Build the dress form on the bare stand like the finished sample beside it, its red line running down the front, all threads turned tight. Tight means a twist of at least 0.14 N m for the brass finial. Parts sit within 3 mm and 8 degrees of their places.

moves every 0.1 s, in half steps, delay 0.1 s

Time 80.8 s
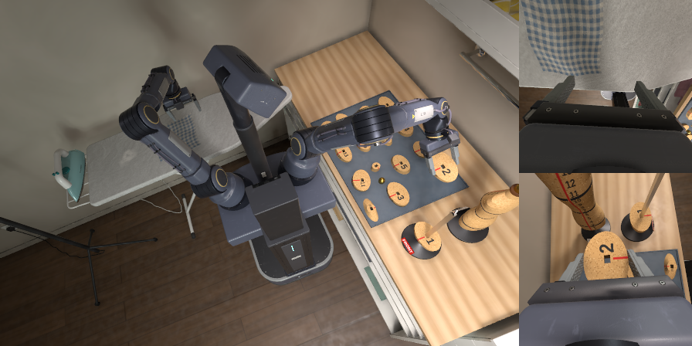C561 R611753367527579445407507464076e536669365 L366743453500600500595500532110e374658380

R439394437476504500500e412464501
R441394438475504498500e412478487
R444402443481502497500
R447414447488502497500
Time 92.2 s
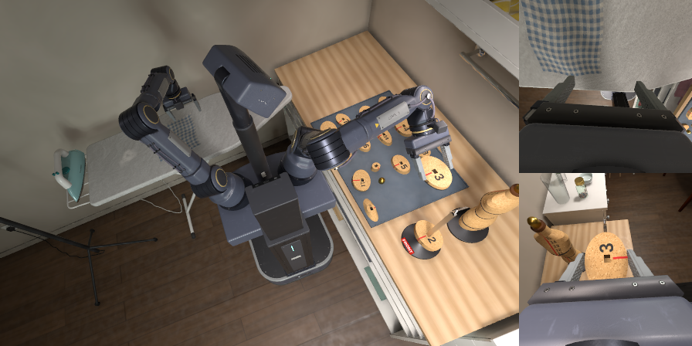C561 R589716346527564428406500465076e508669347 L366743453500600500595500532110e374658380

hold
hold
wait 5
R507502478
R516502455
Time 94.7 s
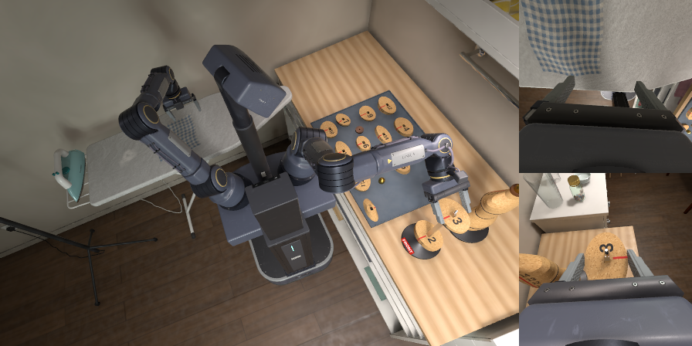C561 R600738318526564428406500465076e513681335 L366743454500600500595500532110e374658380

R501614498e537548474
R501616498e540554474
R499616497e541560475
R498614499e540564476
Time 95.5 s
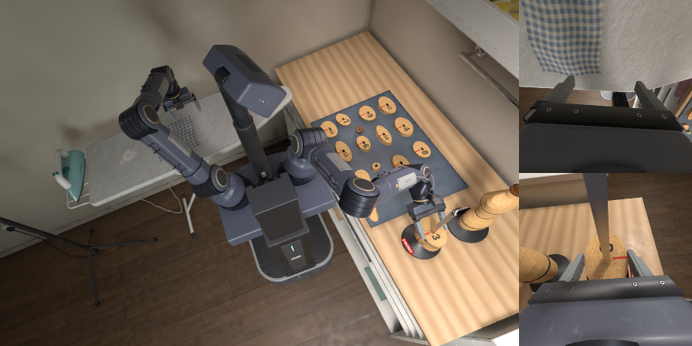C561 R600783318526564428406500465076e529704325 L366743453500600500595500532110e374658380

R498516499
R499504497
hold
hold
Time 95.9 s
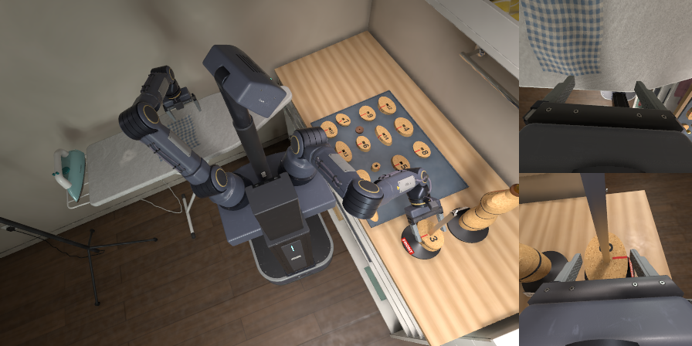C561 R600789317527564428406500465089e531706326 L366743453500600500595500532110e374658380

R499498502
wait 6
R499498502
hold
hold
hold
R494494520
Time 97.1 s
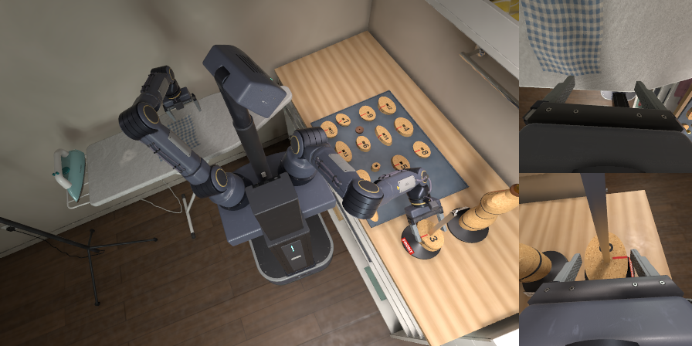C561 R600788318527564428406500465089e531705326 L366743453500600500595500532110e374658380

R488490543500500500497
R484486574499500502500
R480484597501502503500e543494526
R482484619498502506500e562500537
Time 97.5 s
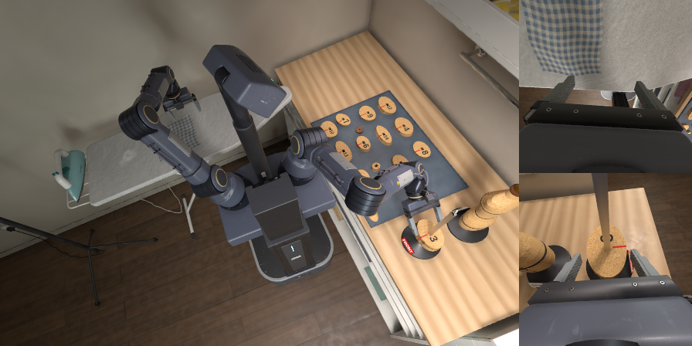C561 R598787326527564428406500465086e533703328 L366743453500600500595500532110e374658380

R490488626498502511500e579508551
R496492635497504515500
R500496635499504519500e599498593
R505498632499504519500e591480615
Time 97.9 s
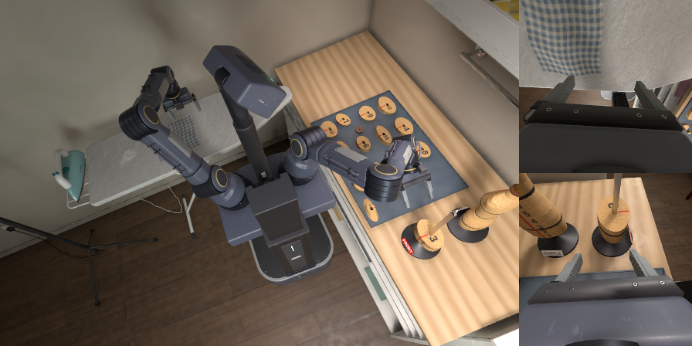C561 R595784352521565427406493467086e549705338 L366743453500600500595500532110e374658380

R508498631500502517500e578470630
R512500636503502514500e566484627
R514502633504502512500e554500614 L498500499
R516504634504500508500e545506615
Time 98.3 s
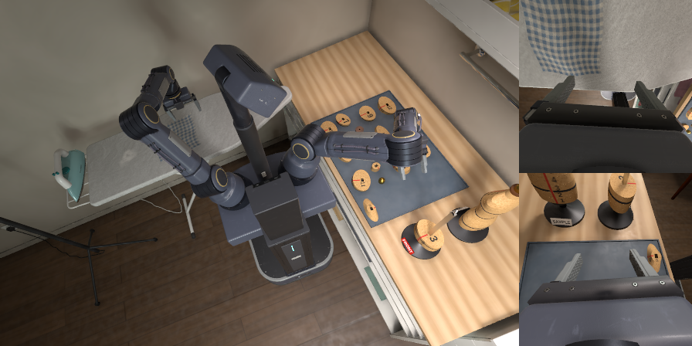C561 R597784380512567427407482469086e566700364 L366743454500600500595500532110e374658380

R517504632505498503500e536510614
R517508635505498496500e528516616
R518512633504498491500e524530611
R520514632501498484500
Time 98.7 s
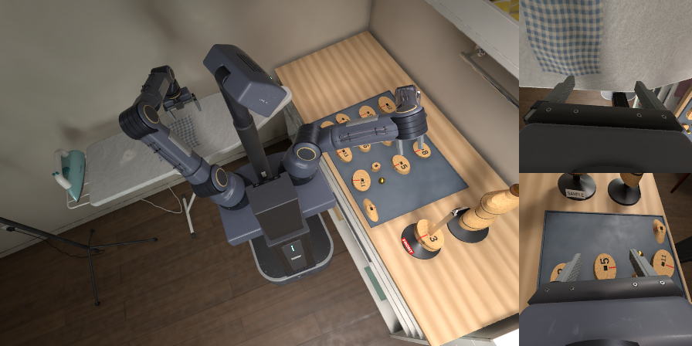C561 R601786409510569428407480468086e574703388 L366743454500600500595500532110e374658380

R520518627499498480500
R520526627499500477500
R516532622497500479500
R513538613498498484500
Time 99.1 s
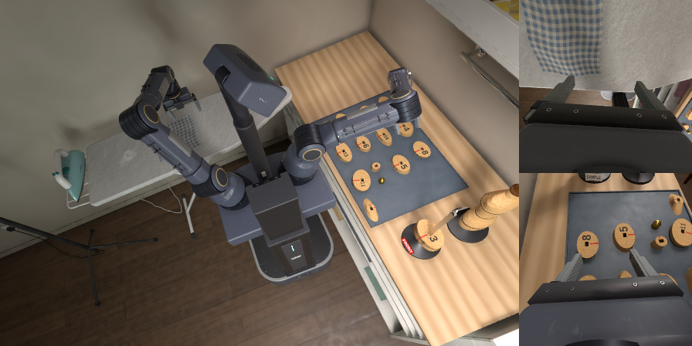C561 R605790436519567428406492468086e577714411 L366743454500600500595500532110e374658380

R510540596500498490500
R508536571
R505526547
R502512518
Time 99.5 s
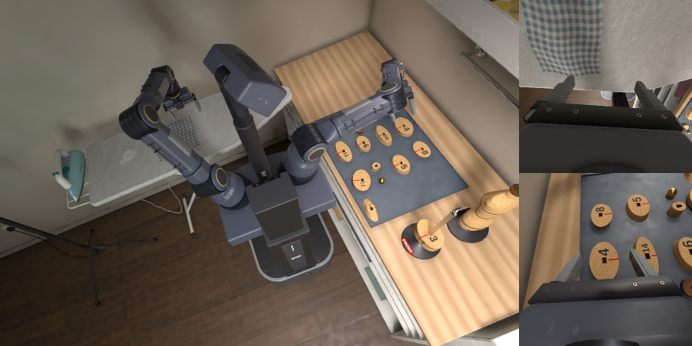C561 R607798458524564427405499468086e574728431 L366743454500600500595500532110e374658380

R499504504501498498500
hold
hold
hold
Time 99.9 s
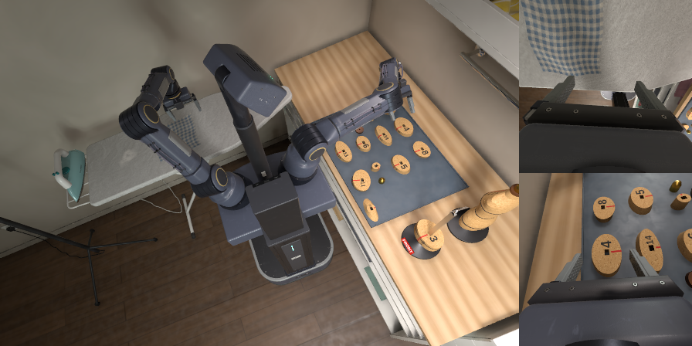C561 R608800460525564427406500467086e573731434 L366743454500600500595500532110e374658380

hold
hold
R499496494
hold
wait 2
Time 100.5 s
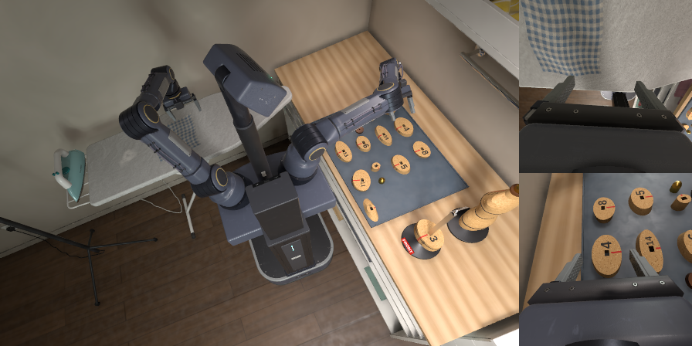C561 R608800460525564428406500467086e573730434 L366743454500600500595500532110e374658380

R502510487
R507520476
R511534466500498500500
R511540466500496500500
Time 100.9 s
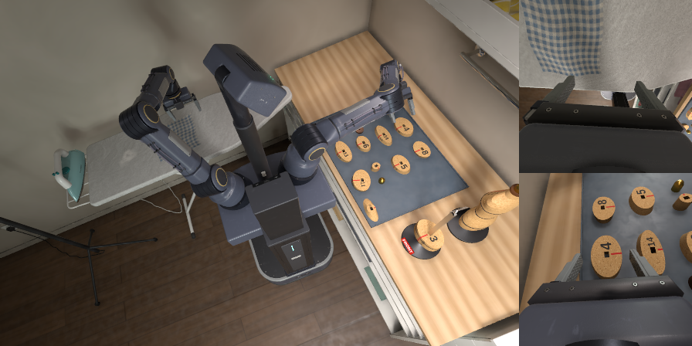C561 R609802458525564428406500467086e574731432 L366743454500600500595500532110e374658380

R508540474
R505532486
R500518493
hold
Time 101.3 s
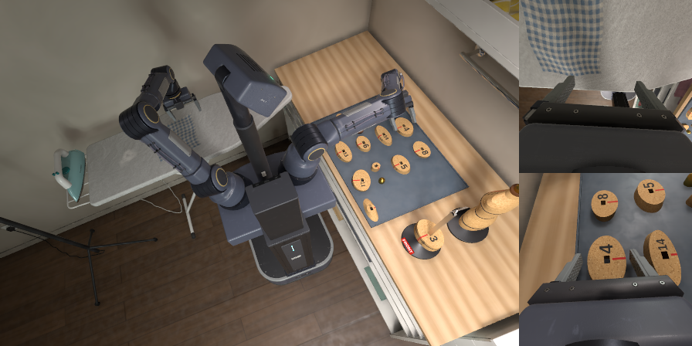C561 R610810453526564428406500465086e575735429 L366743454500600500595500532110e374658380

hold
R499496497500500500481
hold
R500498500
hold
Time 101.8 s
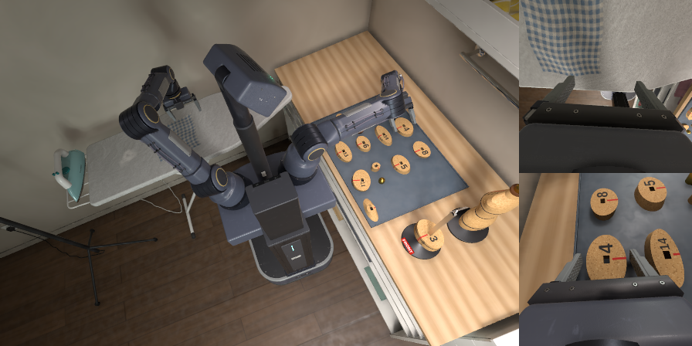C561 R610811452526564428406500466086e575735429 L366743454500600500595500532110e374658380

hold
hold
hold
hold
R499478494
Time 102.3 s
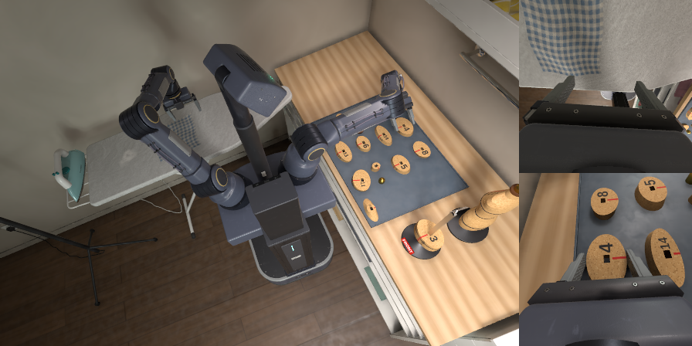C561 R611811453526564428406500465073e575735430 L366743454500600500595500532110e374658380

R498454489
R497426472503500499500
R496410452506500502500
R496400427512498501500
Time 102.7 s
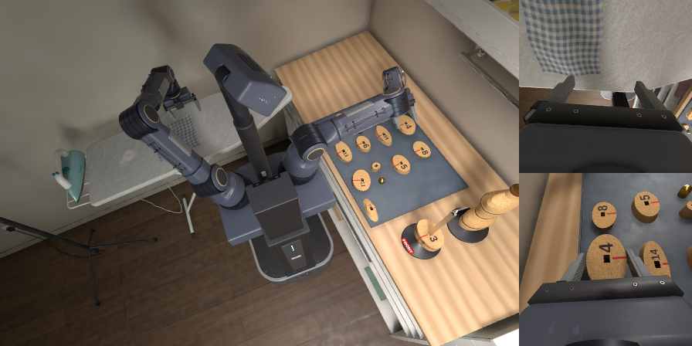C561 R610800449527565429406500465073e576728426 L366743454500600500595500532110e374658380

R492404412518498502500
R490410401524498504500
R488418400524498507500
R485420393520498509500
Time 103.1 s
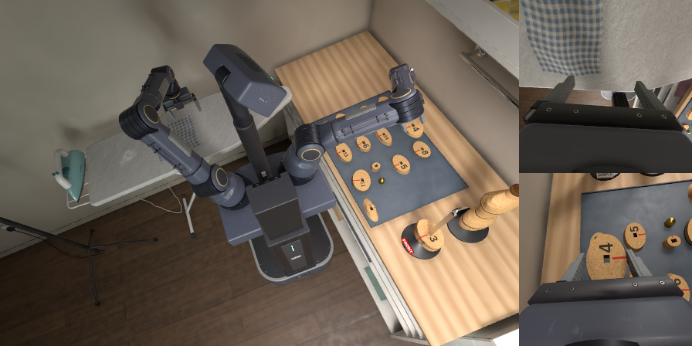C561 R609781431527575439407504463073e575705403 L366743454500600500595500532110e374658380

R484424392515498510500
R481424388506500509500e422414411
R480422387499502509500e420426429
R479420384493502507500e414430444
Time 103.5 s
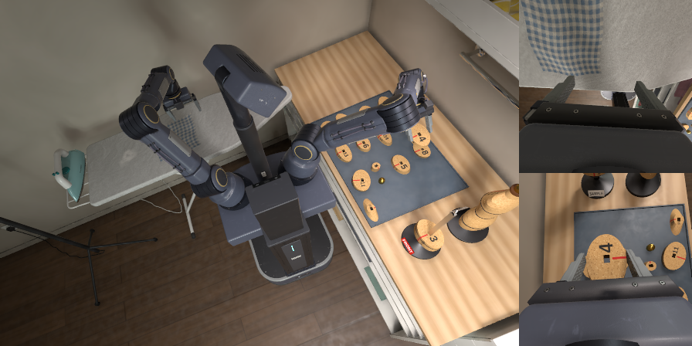C561 R605765409523581446407501462073e561684381 L366743454500600500595500532110e374658380

R476418385488502507500e413436461
R474418388483504503500e415446469
R474416388481504499500e415454469
R474414386480504494500e412462462
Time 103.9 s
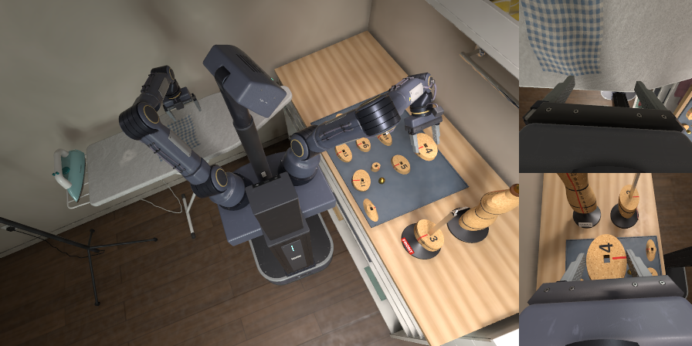C561 R601748386519577439407495464073e543670371 L366743454500600500595500532110e374658380

R473412387482502490500e412476452
R470412390485502487500e411488439
R470414395487502487500e413500436
R471422400491502489500e418508439
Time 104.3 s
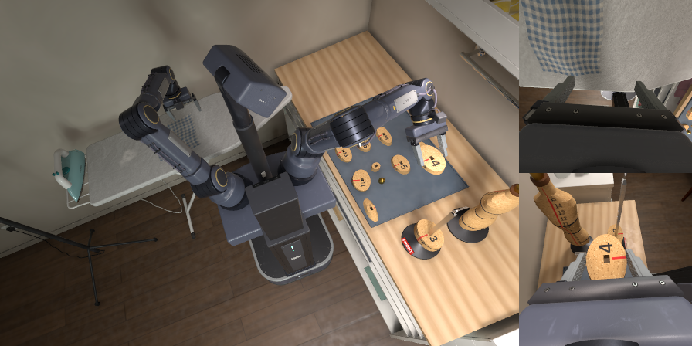C561 R595730363524568431406497465073e524665360 L366743453500600500595500532110e374658380

R470430409494502494500e424512448
R478448429e443512464
R485468451e464510478
R494486477498500499500
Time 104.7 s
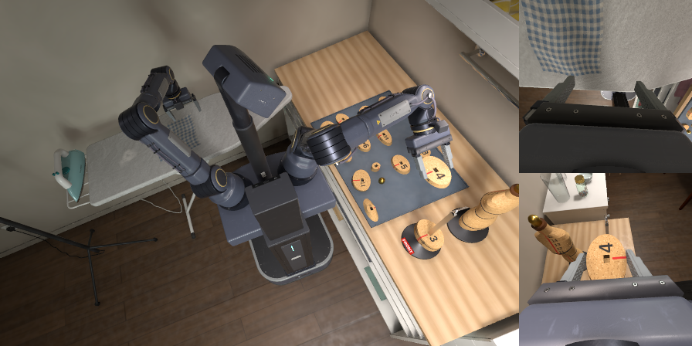C561 R590717347526565429406500465073e509667350 L366743453500600500595500532110e374658380

R498494492
hold
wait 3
R502502501
hold
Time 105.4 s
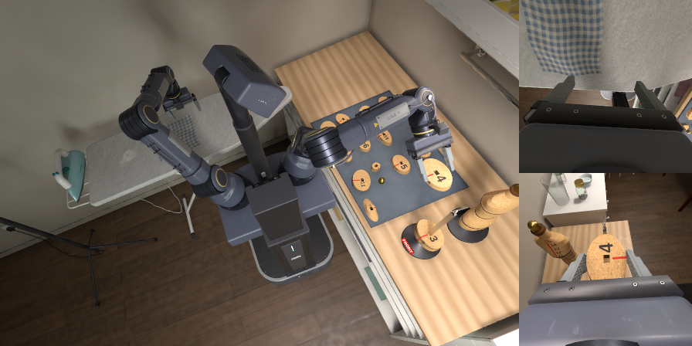C561 R589716345527564428406500466073e506668348 L366743453500600500595500532110e374658380

hold
hold
R506500480
R515502460
